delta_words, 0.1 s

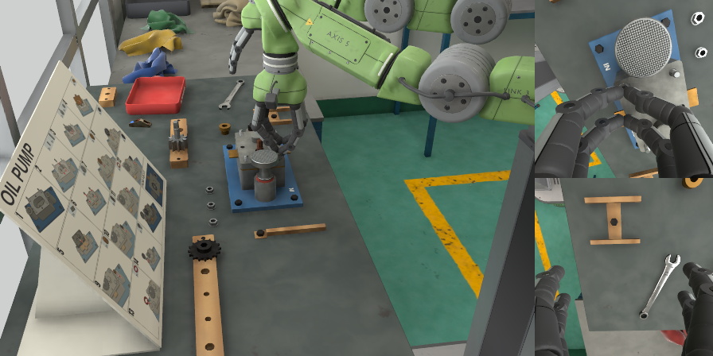R -18 495 1273, 0 100 0, -99 0 -13, 126, tips 18 -74 147, 18 74 146, -18 74 147, -18 -75 147. L 17 516 922, 0 100 0, -97 0 23, 0, tips 19 7 145, 18 -8 146, -18 -6 145, -18 6 145. Base. Camera 606, -1 54 84, 100 2 0

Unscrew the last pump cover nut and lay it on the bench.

R right 0t500500499i500500500m500501500r500500500 L right 6 down 1 near 3 cw 23 open 9t500507502i500495500m500494501r500506501 B500500500
